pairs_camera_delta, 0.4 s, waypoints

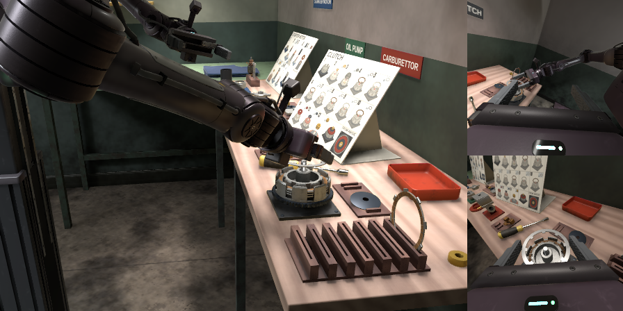R 144 -8 848, 54 22 81, 77 25 -58, 98. L -69 -245 967, 39 39 -83, -89 -9 -46, 110. Base. Camera 388, -1 -93 -36

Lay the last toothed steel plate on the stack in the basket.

R: position x=+0 y=+14 z=+7 rotation rx=-1.0 ry=-0.7 rz=-2.4 grip=-10 | L: position x=+0 y=+0 z=+0 rotation rx=-0.1 ry=+0.0 rz=+0.0 | base forward=+0 left=+0 turn_left=+0.0
